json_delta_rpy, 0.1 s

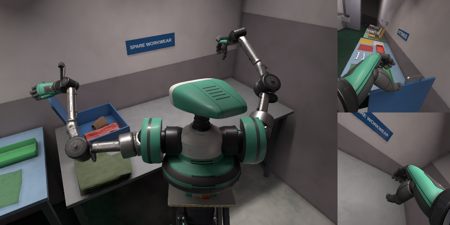R 675 -170 536, 25 5 -97, 92 30 25, 52, tips 15 13 124, 21 80 125, 4 81 125, -13 81 122, -27 83 109. L 326 806 488, 64 56 -52, 56 -81 -18, 60, tips 15 -9 124, 21 -84 125, 4 -84 125, -13 -85 122, -27 -87 109. Base. Camera -684 79 1003, 83 6 -55, 4 -100 -4

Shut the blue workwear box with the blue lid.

{"right": {"grip": 0.54}, "left": {"position": {"x": -11.0, "y": 5.9, "z": 0.0}, "rotation": {"roll": 0.0, "pitch": 0.0, "yaw": 1.0}, "grip": 0.63}, "base": {"forward": 0.9, "left": -2.9, "turn_left": -0.7}}
